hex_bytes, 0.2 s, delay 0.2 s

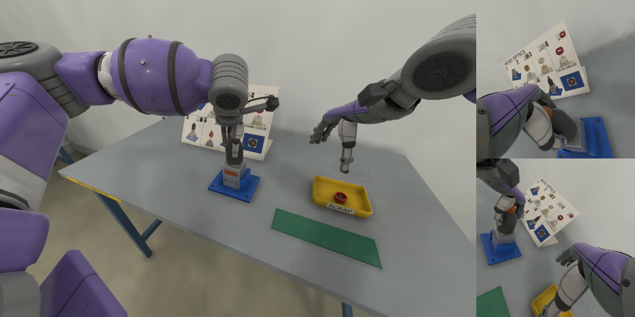R 212 209 311, 0 100 0, -14 0 99, 96, tips 15 -12 123, 21 106 124, 4 107 125, -13 107 121. L -10 254 399, 0 100 0, 9 0 -100, 46, tips 14 -16 124, 20 -78 125, 4 -77 125, -12 -70 122. Base. Camera 1227, 0 59 81, 100 0 0

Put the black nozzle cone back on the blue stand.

8008008008008008000008008008008008008008008008008008008008017F48007F8810CF7AE0800800800800800800800800800800800800800800800
